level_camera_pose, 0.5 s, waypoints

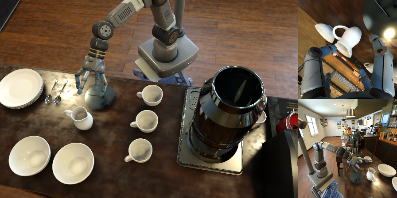R -264 794 496, -30 61 -74, 94 6 -33, 79, tips 0 -41 123, 69 0 123, 0 52 123, -72 0 123. Camera 938, -4 87 49, 100 4 0
R434699374470561426594506467079t500500500i500500500m500500500r500500500

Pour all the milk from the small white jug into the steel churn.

R429701374475562426595501469079
